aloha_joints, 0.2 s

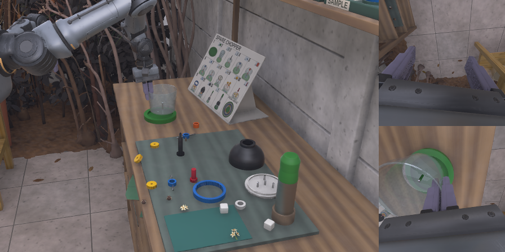R joints -37 123 11 102 -57 15 103, 437 -512 106, 2 -8 -100, -33 94 -9, 7. L joints 63 -20 -10 40 -1 -106 23, 666 -11 140, 0 0 -100, 0 100 0, 94. Torso joints 732. Base. Camera -1049 -714 716, 89 2 -45, 3 -100 0
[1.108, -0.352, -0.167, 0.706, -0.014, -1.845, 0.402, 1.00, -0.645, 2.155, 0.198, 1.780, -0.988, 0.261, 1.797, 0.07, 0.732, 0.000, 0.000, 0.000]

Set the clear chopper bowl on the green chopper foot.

[1.108, -0.353, -0.166, 0.706, -0.014, -1.845, 0.401, 1.00, -0.698, 2.175, 0.229, 1.776, -0.956, 0.247, 1.814, 0.00, 0.732, 0.000, 0.000, 0.000]
